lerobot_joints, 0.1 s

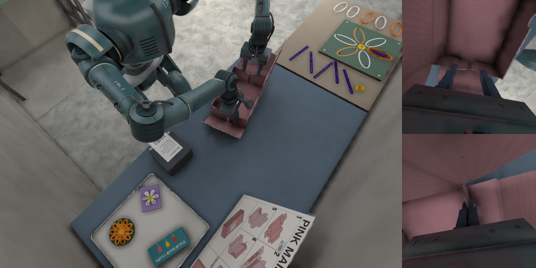R joints 95 18 -108 100 -106 69 -100, 475 -20 53, 30 4 -95, 12 -99 0, 2. L joints 111 48 -120 114 96 -71 -22, 416 208 84, 2 0 -100, -99 -12 -2, 53. Torso joints 322. Base. Camera 614 -437 782, -27 35 -90, 83 56 -4
{"right_j1.pos": 95.0, "right_j2.pos": 18.3, "right_j3.pos": -107.8, "right_j4.pos": 100.3, "right_j5.pos": -105.8, "right_j6.pos": 69.4, "right_j7.pos": -99.9, "right_grip.pos": 2, "left_j1.pos": 110.8, "left_j2.pos": 48.2, "left_j3.pos": -120.5, "left_j4.pos": 114.1, "left_j5.pos": 96.3, "left_j6.pos": -70.8, "left_j7.pos": -22.0, "left_grip.pos": 48, "t1.pos": 321.5, "forward.pos": 0.0, "left.pos": 0.0, "turn_left.pos": 0.0}

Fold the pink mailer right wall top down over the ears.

{"right_j1.pos": 94.8, "right_j2.pos": 18.0, "right_j3.pos": -107.9, "right_j4.pos": 99.8, "right_j5.pos": -105.5, "right_j6.pos": 69.5, "right_j7.pos": -100.3, "right_grip.pos": 21, "left_j1.pos": 110.0, "left_j2.pos": 48.1, "left_j3.pos": -121.1, "left_j4.pos": 114.0, "left_j5.pos": 95.2, "left_j6.pos": -69.8, "left_j7.pos": -21.5, "left_grip.pos": 49, "t1.pos": 320.7, "forward.pos": 0.1, "left.pos": 0.1, "turn_left.pos": 0.0}
